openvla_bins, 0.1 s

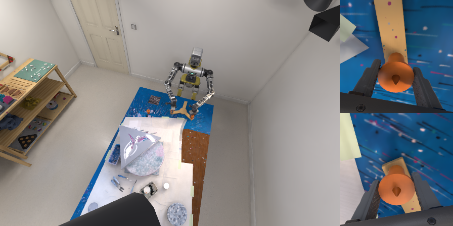R 31 -34 2025, -8 55 83, -6 -84 54, 49. L 293 40 1999, -7 56 83, 92 -29 28, 49. Base. Camera 2489, 7 -55 -83

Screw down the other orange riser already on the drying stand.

128 128 128 128 128 128 89 128 128 128 128 128 128 89 128 128 128
